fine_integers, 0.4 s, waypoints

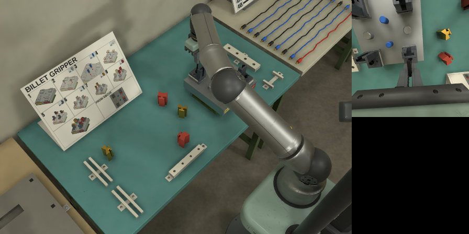R 627 -111 200, -1 0 -100, 3 100 0, 6. Base. Camera -17 663 1251, 40 -40 -82, -71 -71 0
62650,-11089,20014,-493,-31347,25,559,0,0,0

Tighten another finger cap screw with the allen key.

62757,-11196,20047,13789,-28143,74,22,6,-8,-1
